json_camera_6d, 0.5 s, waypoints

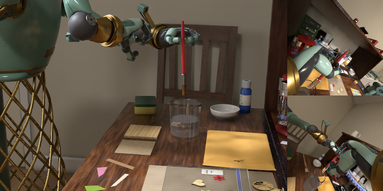R -2 -106 995, 40 60 70, 58 -75 32, 17, tips 13 19 90, 14 60 91, 5 37 62. L 96 -128 1015, 0 35 -94, -100 4 2, 0, tips 15 -28 90, 16 -45 92, 6 -37 53. Camera 397, 0 -96 -27
{"right": {"position": [-0.002, -0.106, 0.995], "rotation": [-0.716, -0.275, 0.642, 0.575, -0.753, 0.319], "gripper": 0.017, "thumb": [0.013, 0.019, 0.090], "index": [0.014, 0.060, 0.091], "middle": [0.005, 0.037, 0.062]}, "left": {"position": [0.096, -0.128, 1.015], "rotation": [-0.047, -0.937, -0.347, -0.999, 0.044, 0.017], "gripper": 0.000, "thumb": [0.015, -0.028, 0.090], "index": [0.016, -0.045, 0.092], "middle": [0.006, -0.037, 0.053]}}

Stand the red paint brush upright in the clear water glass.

{"right": {"position": [0.000, -0.106, 0.996], "rotation": [-0.716, -0.275, 0.642, 0.575, -0.754, 0.319], "gripper": 0.018, "thumb": [0.013, 0.019, 0.090], "index": [0.014, 0.060, 0.091], "middle": [0.005, 0.037, 0.062]}, "left": {"position": [0.083, -0.054, 1.015], "rotation": [-0.186, -0.831, -0.525, -0.982, 0.172, 0.077], "gripper": 0.000, "thumb": [0.016, -0.034, 0.088], "index": [0.017, -0.040, 0.089], "middle": [0.006, -0.037, 0.053]}}
